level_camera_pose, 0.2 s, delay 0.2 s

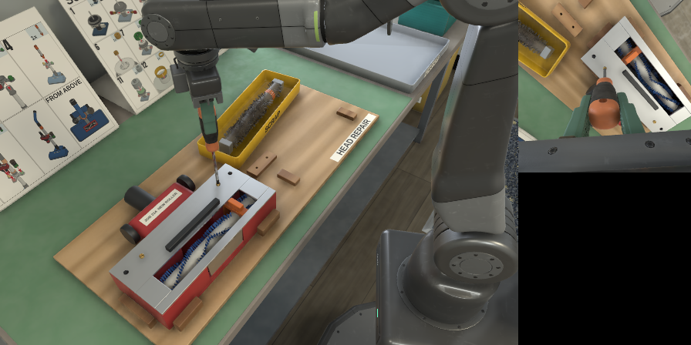R -107 484 571, -1 100 0, 27 1 -96, 31. Base. Camera 1600, -3 74 67, 100 3 0
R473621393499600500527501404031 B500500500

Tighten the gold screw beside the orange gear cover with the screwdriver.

R473622393500600500440500420022
